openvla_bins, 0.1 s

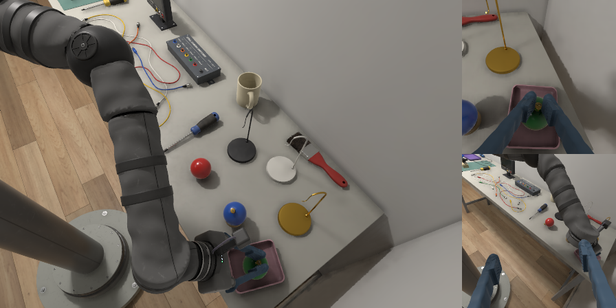R -287 199 263, 25 -39 89, 96 0 -28, 124. L 60 235 573, 68 29 68, 15 84 -51, 10. Camera 688, 5 -53 -85

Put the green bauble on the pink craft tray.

128 128 128 128 128 128 255 128 128 128 128 128 128 62
